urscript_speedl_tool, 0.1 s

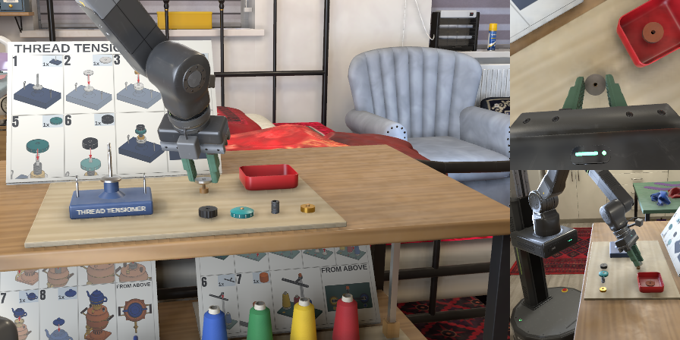R -92 284 1096, 11 86 49, 97 0 -22, 32. Camera 328, 0 24 97, 100 0 0

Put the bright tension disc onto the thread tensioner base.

speedl(in_tool([0.021, -0.033, -0.114, 0.05, -0.01, -0.07]), a=5)
rq_move(255)
